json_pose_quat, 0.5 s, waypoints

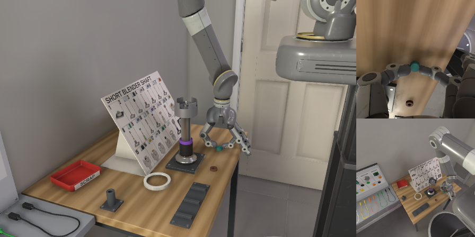R 347 -107 794, 0 0 -100, -99 -17 0, 17, tips 0 -23 158, 30 108 169, 0 17 161, -30 108 170. Base. Camera 142 885 1326, 33 -86 -38, -94 -35 -1
{"arm": {"position": [0.347, -0.107, 0.794], "rotation": [0.001, -0.765, 0.644, 0.000], "gripper": 0.017, "thumb": [0.000, -0.023, 0.158], "index": [0.030, 0.108, 0.169], "middle": [0.000, 0.017, 0.161], "ring": [-0.030, 0.108, 0.170]}, "base": [0.000, 0.000, 0.000]}

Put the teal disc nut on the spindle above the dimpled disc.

{"arm": {"position": [0.358, -0.100, 0.859], "gripper": 0.002, "thumb": [0.000, -0.018, 0.157], "index": [0.030, 0.096, 0.176], "middle": [0.000, 0.010, 0.157], "ring": [-0.030, 0.107, 0.170]}}
